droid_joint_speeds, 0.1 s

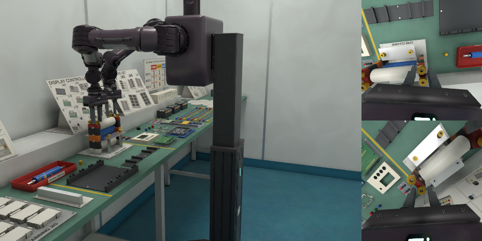R joints 106 13 -134 79 -53 22 -166, 554 -109 186, 0 0 -100, 59 81 0, 30. L joints 92 18 -108 81 -72 5 142, 516 69 185, 0 0 -100, 20 98 0, 30. Torso joints 850. Base. Camera -420 1302 525, 37 -90 -22, -93 -38 -1

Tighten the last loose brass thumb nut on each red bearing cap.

[0.00, 0.00, 0.00, 0.00, 0.00, 0.00, 0.00, 0.89, 0.00, 0.01, 0.00, 0.01, 0.00, 0.00, 0.00, 0.89, 0.000, 0.000, 0.000, 0.00]
